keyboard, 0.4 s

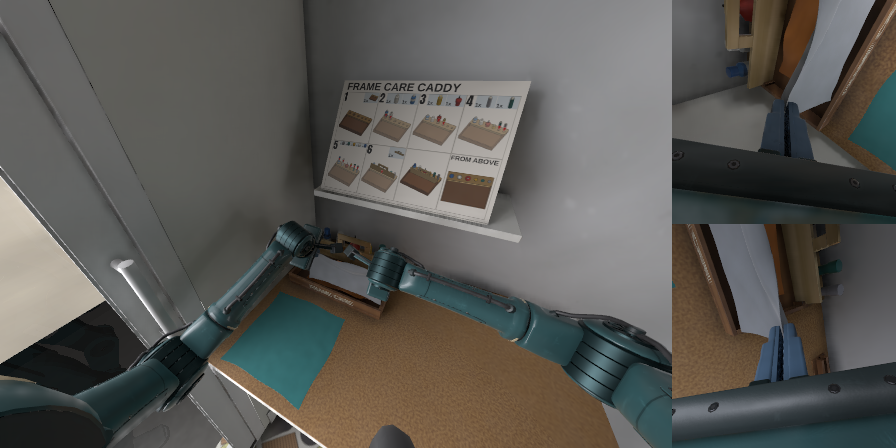R 123 447 431, 14 75 65, 34 -66 68, 3. L -63 444 525, 13 74 66, -35 66 -67, 3. Base. Head 12 33. Camera 628, 0 54 84, 100 0 0

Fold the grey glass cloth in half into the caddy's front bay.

R> a11 f1 w41 i2 l1 z2 L> a11 f1 w40 i2 l1 z2
